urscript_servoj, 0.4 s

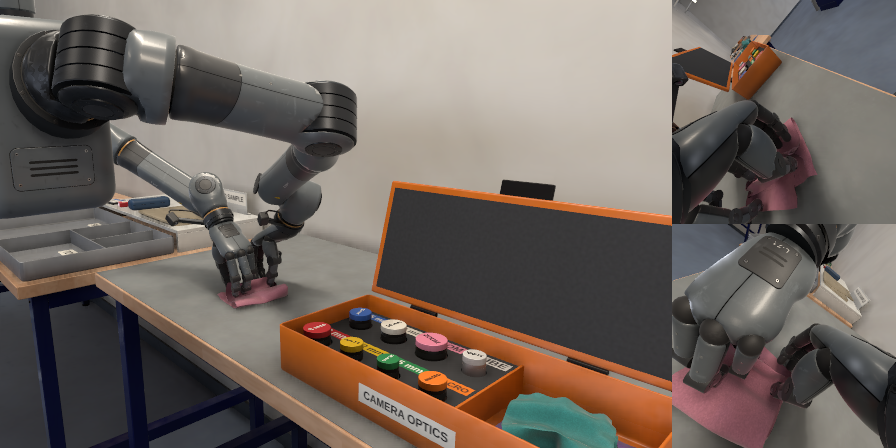R joints 73 36 -92 92 99 -32 -25, 508 63 27, -8 1 -100, 8 100 0, 30, tips 17 24 123, 26 70 125, 6 71 125, -13 41 66. L joints 54 61 -87 100 -68 31 108, 422 51 27, 9 -5 -99, 10 99 -5, 24, tips 17 -26 123, 25 -67 124, 6 -66 124, -13 -41 65. Torso joints 736. Camera -159 -885 397, 67 71 -21, 73 -68 0
servoj([1.2680, 0.6306, -1.6054, 1.6008, 1.7364, -0.5659, -0.4449]) # right
rq_move(175) # right
set_thumb([0.017, 0.024, 0.123]) # right
set_index([0.026, 0.070, 0.125]) # right
set_middle([0.006, 0.071, 0.125]) # right
set_ring([-0.013, 0.041, 0.066]) # right
servoj([0.9467, 1.0649, -1.5124, 1.7517, -1.1852, 0.5462, 1.8805]) # left
rq_move(190) # left
set_thumb([0.017, -0.026, 0.123]) # left
set_index([0.025, -0.067, 0.124]) # left
set_middle([0.006, -0.066, 0.124]) # left
set_ring([-0.013, -0.041, 0.065]) # left
set_torso([0.736])

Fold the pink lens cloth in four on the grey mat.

servoj([1.2698, 0.6139, -1.6051, 1.5893, 1.7310, -0.5658, -0.4358]) # right
rq_move(174) # right
set_thumb([0.017, 0.023, 0.124]) # right
set_index([0.025, 0.070, 0.124]) # right
set_ring([-0.013, 0.040, 0.067]) # right
servoj([0.9456, 1.0692, -1.5096, 1.7519, -1.1816, 0.5488, 1.8762]) # left
rq_move(186) # left
set_thumb([0.017, -0.026, 0.124]) # left
set_index([0.026, -0.069, 0.124]) # left
set_middle([0.006, -0.068, 0.125]) # left
set_ring([-0.013, -0.040, 0.066]) # left
